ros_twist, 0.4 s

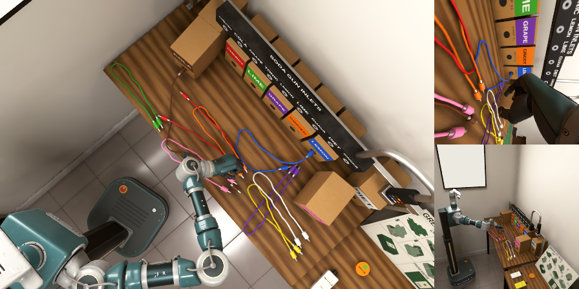R 556 -354 102, -8 -71 -70, 98 -18 8, 16, tips 15 25 124, 15 68 125, 7 44 74, -10 40 66, -22 39 60. Base. Camera 510 -284 1338, 8 4 -100, 56 -83 1

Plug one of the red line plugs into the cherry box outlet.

twist: {linear: {x: 0.093, y: 0.012, z: -0.094}, angular: {x: -0.06, y: -0.15, z: -0.52}}
gripper: {position: 0.016}
thumb: {thumb_x: 0.000, thumb_y: 0.000, thumb_z: 0.000}
index: {index_x: 0.000, index_y: 0.000, index_z: 0.000}
middle: {middle_x: 0.000, middle_y: 0.000, middle_z: 0.000}
ring: {ring_x: 0.000, ring_y: 0.000, ring_z: 0.000}
little: {little_x: 0.000, little_y: 0.000, little_z: 0.000}
cmd_vel: {linear: {x: 0.000, y: 0.000}, angular: {z: 0.000}}
